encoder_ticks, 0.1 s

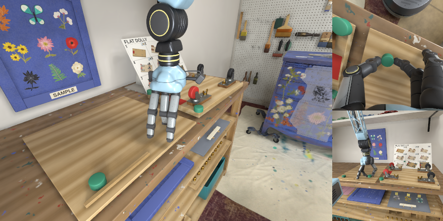R joints 25 31 13 126 -13 24 -101, 562 -98 47, 0 0 -100, -15 99 0, 30, tips 0 -29 175, 30 99 175, 0 25 178, -30 99 175. Torso joints 497. Base. Camera 357 304 321, 42 -77 -48, -89 -46 -4
2335,2405,2193,3479,1901,2322,899,30,0,-29,175,30,99,175,0,25,178,-30,99,175,497,0,0,2048

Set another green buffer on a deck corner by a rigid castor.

2405,2354,2206,3534,1908,2319,847,15,0,-19,172,30,98,175,0,9,172,-30,98,176,497,0,0,2048
